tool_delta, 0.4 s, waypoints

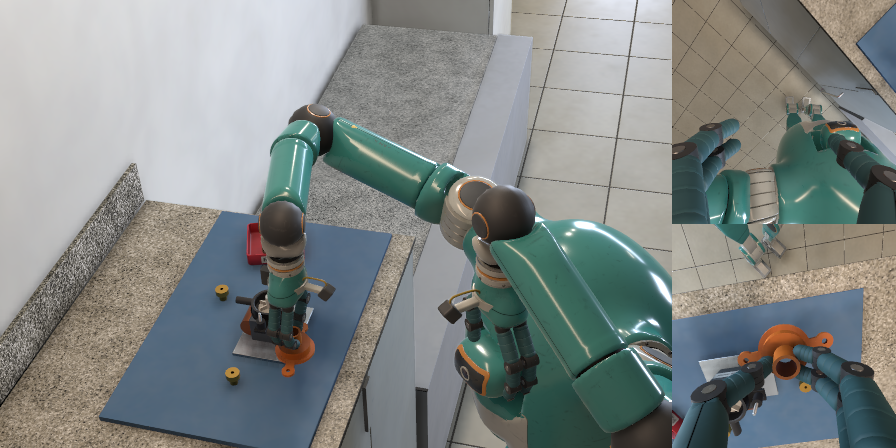R -147 1235 1271, -1 100 -1, -38 -1 -92, 17, tips 0 -17 145, 12 17 146, -12 16 146. L 147 988 952, -1 100 0, -40 0 92, 92, tips 0 55 145, 12 -54 147, -12 -54 147. Base. Camera 2288, -4 62 78, 100 6 0

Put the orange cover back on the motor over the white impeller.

R447450440500500503485t500512496i500490497m500492497 L500500500500500500501t500500500i500500500m500500500 B500500500
